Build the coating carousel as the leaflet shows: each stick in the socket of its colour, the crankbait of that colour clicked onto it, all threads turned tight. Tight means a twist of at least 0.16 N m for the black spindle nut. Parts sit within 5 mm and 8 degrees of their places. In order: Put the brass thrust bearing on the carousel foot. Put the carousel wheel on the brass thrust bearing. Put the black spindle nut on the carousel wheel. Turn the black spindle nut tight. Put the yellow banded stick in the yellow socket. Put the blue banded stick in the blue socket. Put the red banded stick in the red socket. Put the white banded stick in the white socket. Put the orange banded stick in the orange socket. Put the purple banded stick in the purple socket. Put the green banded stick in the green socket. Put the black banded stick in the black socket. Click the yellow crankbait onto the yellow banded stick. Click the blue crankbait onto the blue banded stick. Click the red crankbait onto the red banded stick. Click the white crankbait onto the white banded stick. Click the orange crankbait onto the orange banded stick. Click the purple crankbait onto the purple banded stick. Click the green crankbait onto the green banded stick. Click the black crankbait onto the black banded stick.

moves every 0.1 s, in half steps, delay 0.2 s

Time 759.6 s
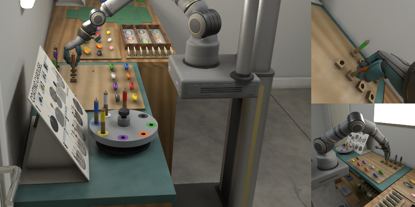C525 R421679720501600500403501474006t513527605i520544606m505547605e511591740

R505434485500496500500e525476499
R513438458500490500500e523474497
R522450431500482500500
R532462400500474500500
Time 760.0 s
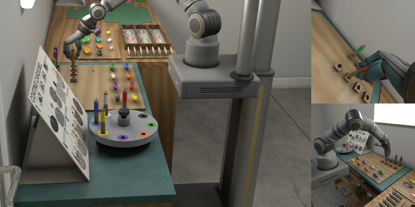C525 R421670718500600500404500473006t513527605i520544606m505547605e514587739

R539470377500468500500
R546474364500464500500i499497499
R549474357500462500500t500507499m500496499
R554474356500460500500
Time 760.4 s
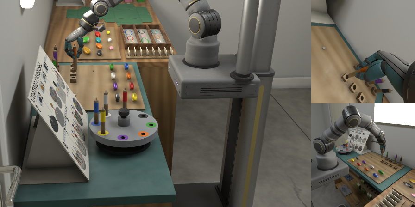C525 R426665704500600500408500461006t513527605i520544606m505547605e516584737

R555474358500460498500t500507498
R559474359500462498500
R561474361498462498500
R563472360498462500500e489494471
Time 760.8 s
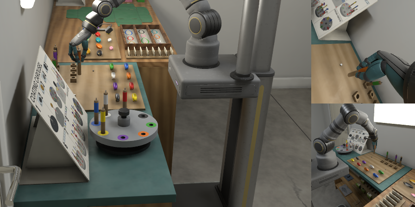C525 R435661679500600501419501441006t513527605i521544606m506547606e515579731

R565474362498460500500
R567472362500460500500
R569472363500460500500
R570472365500462500500
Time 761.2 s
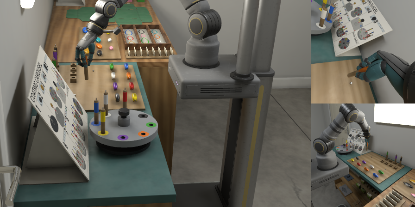C525 R443658661500600501431500428006t513527605i521544606m506547606e514578727

R572474366498462500500
R574474368498462500500
R576474368498462500500
R577472371498462500500e470512447
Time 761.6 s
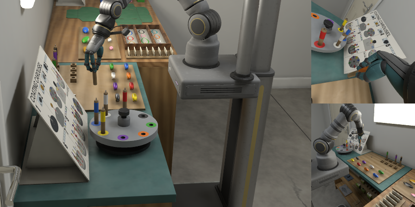C525 R455653637500600501449501414006t513527605i521544606m506547606e511578719

R581472371500460500500e469516443
R583472372500460500500e468520438
R585474374500462500500
R587478375498462500500
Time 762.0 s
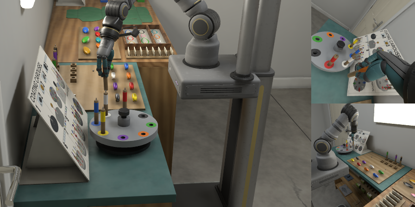C525 R467649618500600501468501405006t513527605i521544606m506547606e506580710

R588480375498462500500
R590492379498462500500
R589504383498462500500
R587530391498464500500
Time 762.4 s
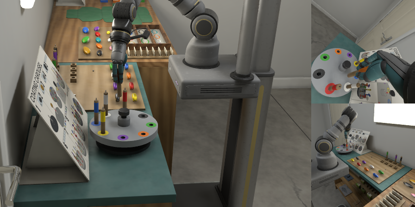C525 R478646601500600501485501401006t513527605i521544606m506547606e503582702

R582552398498468500500
R570572414500472500500
R557578432500478500500
R537574457
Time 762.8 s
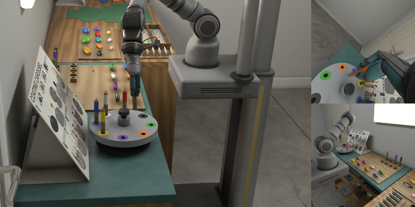C525 R493652582500600501505501400006t513527605i521544606m506547606e500590684

R521562478498492500500
R509542494
hold
hold
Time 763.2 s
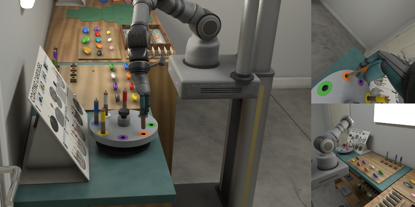C525 R498663576500600500512500401006t513527605i521544606m506547606e500595677

R500502502
hold
hold
hold
hold
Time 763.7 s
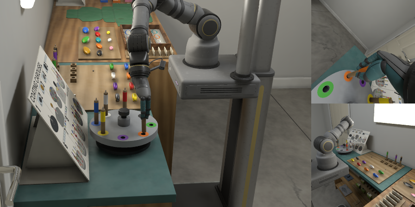C525 R498664576500600500512500401006t513527605i521544606m506547606e499596677

R499498504i499497499m499495497
hold
hold
hold
R500500502499500506500e500498502
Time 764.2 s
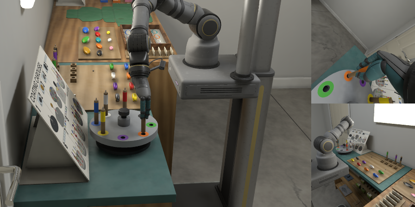C525 R498664576500600500512500401006t513527605i520544606m505547605e499596677

R502502502496500509500
R502504502
R502506502
R502506502
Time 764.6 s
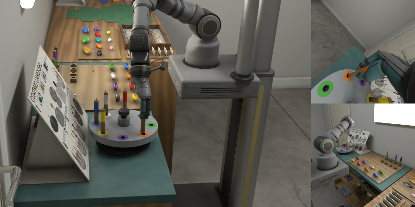C525 R498664576497600499512499401006t513527605i520544606m505547605e499595678

R500506502
R500506502
R500508502
hold
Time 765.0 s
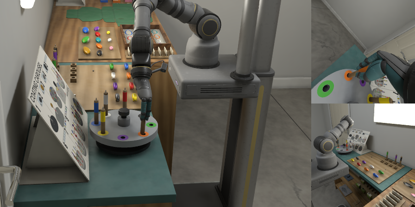C525 R498666576496600498512499401006t513527605i520544606m505547605e499595678

hold
Rm500496499
hold
hold
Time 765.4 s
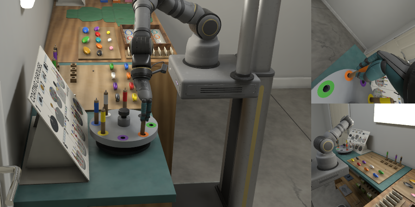C525 R498666576496600498512499401006t513527605i520544606m505547605e499595678

R498496502
R498492502
hold
hold
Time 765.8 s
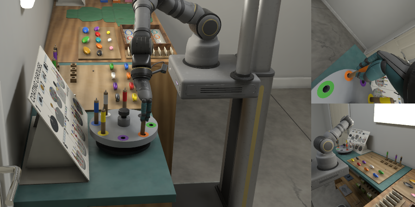C525 R498666576496600498512499401006t513527604i520544606m505547606e500595677

hold
R500496502
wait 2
R500494502
R500490502
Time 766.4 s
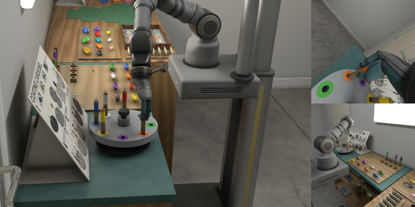C525 R498665576496600498512499401006t513527604i520544606m505547606e500595678

hold
hold
hold
hold
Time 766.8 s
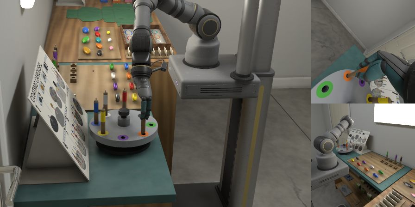C525 R498664576496600498512499401006t513527604i520544606m505547606e500595678

hold
R502500502
R502502502
R502504502
R502506502
R500506502
R500508502t499506499
